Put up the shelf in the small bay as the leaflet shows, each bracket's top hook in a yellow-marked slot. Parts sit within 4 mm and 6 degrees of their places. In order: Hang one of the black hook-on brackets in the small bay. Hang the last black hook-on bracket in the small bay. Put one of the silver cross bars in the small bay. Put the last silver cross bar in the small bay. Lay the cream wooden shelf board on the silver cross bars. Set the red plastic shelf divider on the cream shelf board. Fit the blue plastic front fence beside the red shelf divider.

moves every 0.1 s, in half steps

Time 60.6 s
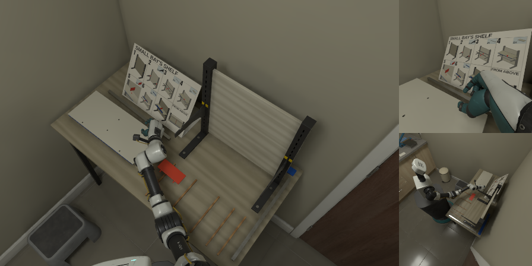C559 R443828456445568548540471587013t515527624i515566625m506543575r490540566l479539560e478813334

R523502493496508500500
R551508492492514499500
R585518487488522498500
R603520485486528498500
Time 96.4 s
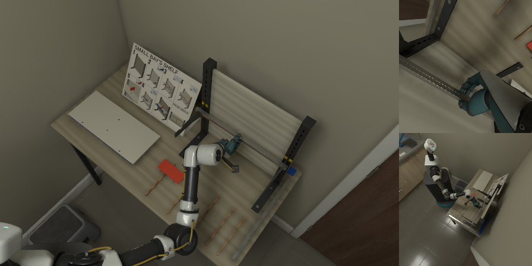C559 R546792420562508578492600496012t515531624i525558626m507559626r490543556l478542551e489796319

hold
hold
hold
R498496498
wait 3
Rt502514496i498493497m499494497
Rt500502500i500499500m500499500
Rt500498500i500502500m500502500
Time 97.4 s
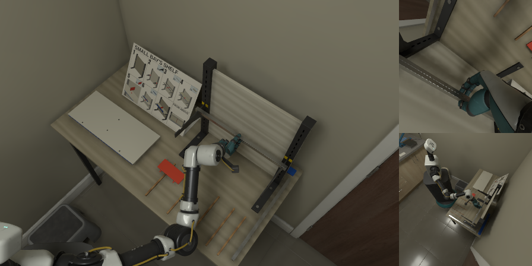C559 R546792420562508578492600496013t515530625i525558625m507559625r490543556l478542551e489796319

Rt500497500i500504500m500504500
Rt500493499i500510499m500509499r500499501l500499501
Rt500492500i499510500m500509500r500498504l500500503
Rt500496500r500499504l500499503
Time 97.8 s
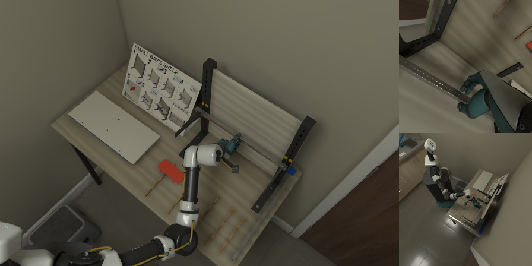C559 R546792420562508578491600496028t515523624i525567625m507567625r490542557l478541552e489796319

Rt500501500r500499507l501497504
R493494491l501498505
R481496474r500499505l500500503
R471498459r500500502l500501503
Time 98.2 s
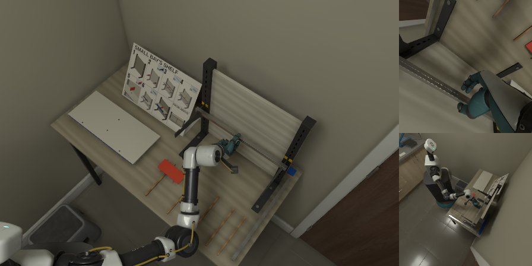C559 R545792418562508578492600496030t515524624i524570625m507570626r490540564l478539558e491795316

R465496450r500500502l500500502
R455498459501500508500t500502500i500499500m499498500r500500501
R433506478505502524500t501508498i499496499m499496498r500500499l501500500
R415516499507502537500t500502500i500498500m500498500r500499500l501500500
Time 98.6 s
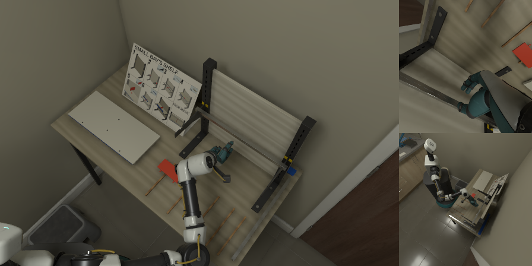C559 R536793410562511578485599498026t515527624i524568625m506568625r490540566l478539559e500787302

R411518511508502545500t501509498i499495499m500495499r500500498l501500499
R419516514508500545500t500499500i500501500m500500501r500500501l500500501
R435512512507500539500t500508498i500496499m500496499r500501499l500500499
R454508506505500528500t499496502i501501501m500502501r500500501l500500501
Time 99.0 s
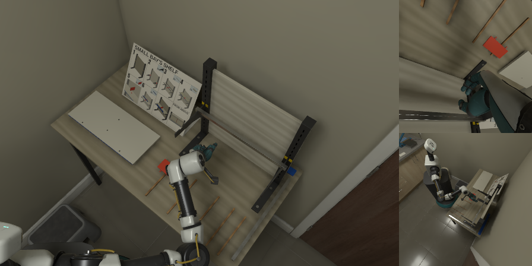C559 R521797413558523578460591503019t516531623i523566625m506565625r490540565l479539559e499787302

R476502503t499496501
hold
hold
R498496498
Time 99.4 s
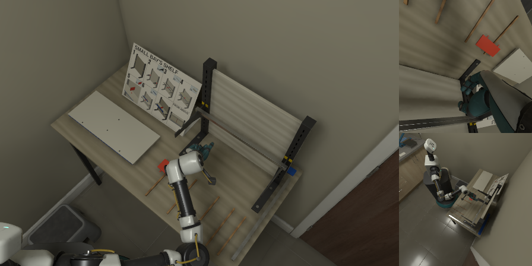C559 R517798414556527578452587504024t515528624i524566626m506567626r490540566l479539560e499788303

hold
B498498500
B495493500
B492487500
B488481500
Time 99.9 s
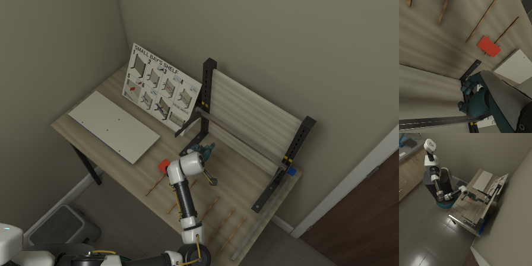C559 R519798412556527578452588504024t514527624i524566626m506567626r490540566l479539560e502787300

B484475500
B481471500
B479468500
B478466500
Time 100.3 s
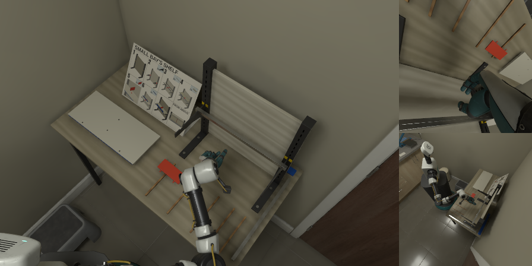C559 R532798404556527578452587504024t514527624i524566626m506567626r490540566l479539560e514787293

B476464500
B476464500
B476464500
B478467499
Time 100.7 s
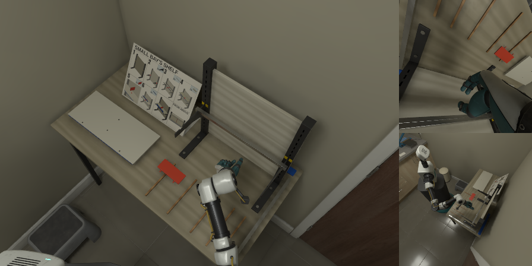C559 R547798394556527578452587504024t514527624i524566626m506567626r490540566l479539560e529787283

B480469499
B482473500
B485477500
B488482500
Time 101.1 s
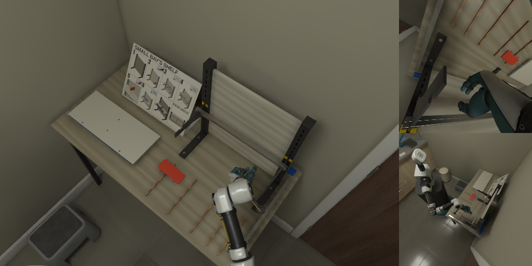C559 R558798387556527578452587504024t514527624i524566626m506567626r490540566l479539560e541788276

B492487500
B496494500
hold
hold
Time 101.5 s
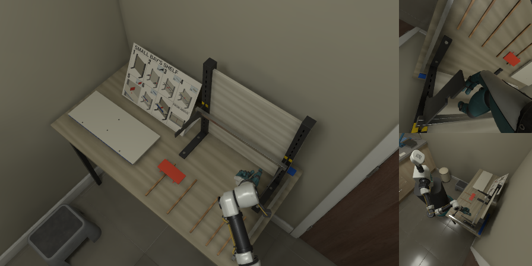C559 R563798384556527578452588504024t514527624i524566626m506567626r490540566l479539560e545788274

R488502487489498505500 B500500500
R482512468477498511500
R473518449466496518500
R464524438459496523500
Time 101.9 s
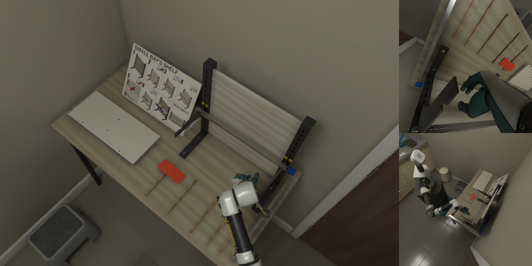C559 R560801379553541575446584492024t514527624i524566626m506567626r490540566l479539560e547784273

R459526431451494526500
R459528427449494529500
R466530426450494533500
R478532424452496534500
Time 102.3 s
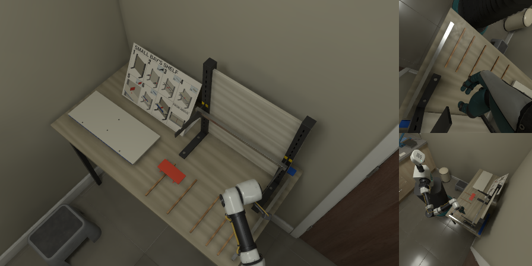C559 R552809365539572558432565465024t514527624i524566626m506567626r490540566l479539560e548780273

R496534424454498538500
R517538427459500541500
R544546430468508546500
R565554439478516547500
